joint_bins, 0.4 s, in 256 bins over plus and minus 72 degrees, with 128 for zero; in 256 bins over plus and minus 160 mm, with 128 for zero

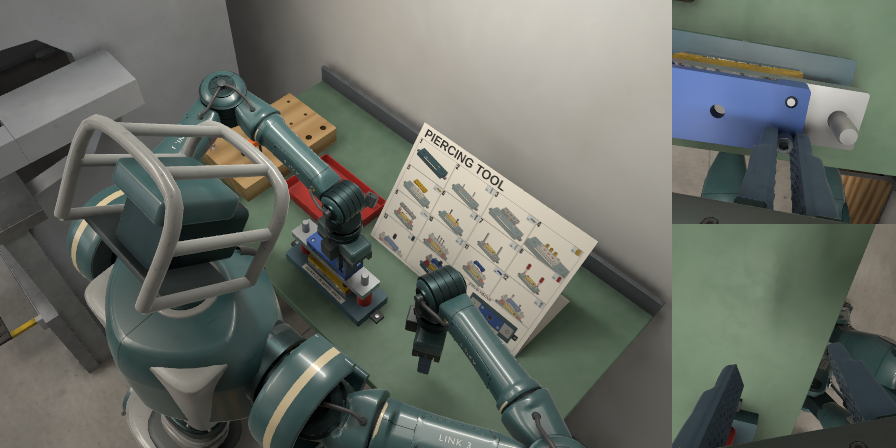R joints 109 71 -108 139 -86 86 -47, 301 -250 152, 0 0 -100, -92 -40 0, 66. L joints 101 14 -103 110 -84 77 -96, 350 -10 128, 1 0 -100, -18 -98 0, 12. Torso joints 424. Base. Camera -148 -455 1160, 44 41 -80, 66 -75 -2

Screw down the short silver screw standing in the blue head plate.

128 128 128 128 128 128 128 153 126 128 130 128 127 130 44 1 128 128 128 128
